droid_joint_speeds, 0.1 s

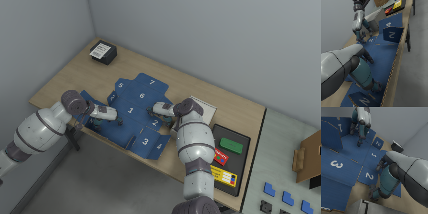R joints 67 20 -60 52 97 -62 -71, 806 -41 15, 1 14 -99, 12 98 14, 35, tips 23 19 139, 23 96 140, 9 54 93. L joints 28 22 -16 100 43 -74 -26, 651 152 22, 1 0 -100, -69 73 -1, 56, tips 22 -5 153, 21 -108 154, 8 -54 91. Torso joints 543. Base. Camera 284 -232 987, 52 18 -84, 45 -89 8

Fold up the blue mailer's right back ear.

[0.05, 0.02, 0.00, 0.14, -0.05, -0.03, 0.17, 0.72, 0.000, 0.000, 0.000, 0.000, 0.000, 0.000, 0.000, 0.000, 0.000, 0.00, 0.00, 0.00, -0.01, 0.00, 0.00, 0.00, 0.56, 0.000, 0.000, 0.000, 0.000, 0.000, 0.000, 0.000, 0.000, 0.000, 0.000, 0.000, 0.000, 0.00]
